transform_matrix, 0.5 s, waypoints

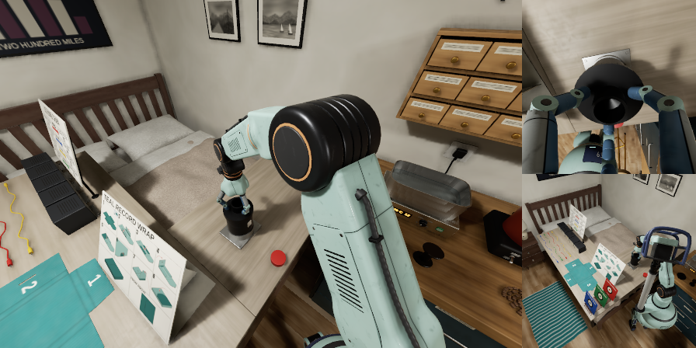R 503 106 168, -1 -1 -100, -16 -99 1, 61, tips 0 -39 147, 34 20 147, -33 19 147. Base. Camera 51 181 719, 70 -26 -66, -35 -94 0
matrix: 0.988 -0.155 -0.014 0.503 -0.155 -0.988 -0.005 0.106 -0.013 0.007 -1.000 0.168; gripper: 0.061; thumb: 0.000 -0.039 0.147; index: 0.034 0.020 0.147; middle: -0.033 0.019 0.147
base: 0.000 0.000 0.000

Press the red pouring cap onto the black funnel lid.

matrix: 0.988 -0.154 -0.009 0.503 -0.154 -0.988 -0.003 0.105 -0.008 0.004 -1.000 0.181; gripper: 0.077; thumb: 0.000 -0.046 0.147; index: 0.041 0.024 0.147; middle: -0.041 0.023 0.147
